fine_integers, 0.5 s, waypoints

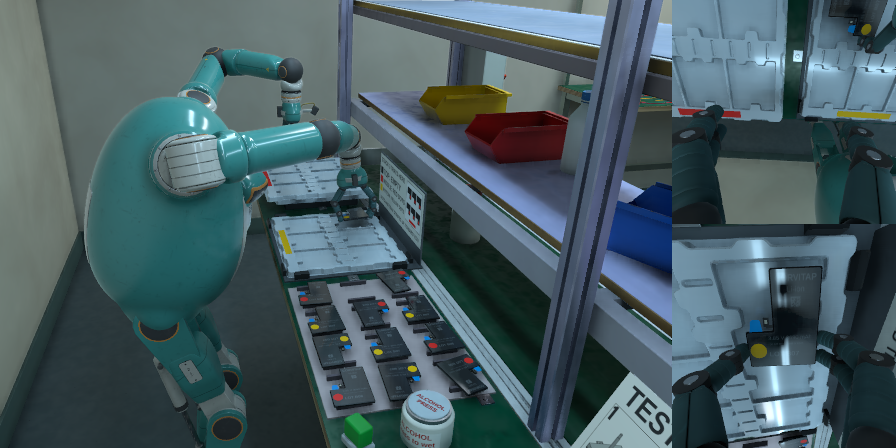R 476 161 47, 10 -8 -99, 99 -1 10, 71, tips 0 -46 145, 12 42 146, -12 42 146. L 315 318 211, 0 1 -100, 0 -100 -1, 126, tips 0 75 145, 12 -74 147, -12 -74 147. Base. Camera 48 -1344 709, 22 89 -40, 97 -23 1
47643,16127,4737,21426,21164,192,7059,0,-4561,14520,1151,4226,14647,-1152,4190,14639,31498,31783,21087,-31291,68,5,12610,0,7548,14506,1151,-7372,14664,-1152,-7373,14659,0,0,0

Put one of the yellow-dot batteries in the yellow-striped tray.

47646,16316,4156,21374,21277,258,5583,0,-3586,14453,1152,3459,14585,-1152,3421,14578,31498,31768,21091,-31292,66,4,12610,0,7543,14560,1151,-7343,14656,-1152,-7296,14658,3,16,0
